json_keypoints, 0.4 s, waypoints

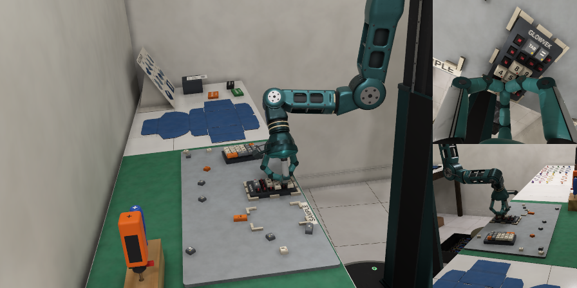R 373 -31 39, 0 0 -100, -16 -99 0, 3, tips 0 -11 135, 8 5 135, -8 4 135. Base. Camera 787 1029 663, -19 -90 -39, -96 25 -9
{"arm": {"points": [372.2, -31.1, 158.6, 374.4, -19.3, 38.6, 370.7, -42.2, 38.5], "thumb": [0.0, -11.1, 135.0], "index": [8.5, 4.9, 134.7], "middle": [-7.6, 4.4, 134.7]}, "base": [0.0, 0.0, 0.000]}

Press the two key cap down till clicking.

{"arm": {"points": [372.3, -30.6, 156.1, 374.7, -20.5, 36.1, 370.5, -40.1, 36.1], "thumb": [0.0, -10.1, 136.2], "index": [8.9, 5.6, 136.1], "middle": [-9.4, 5.2, 136.0]}}
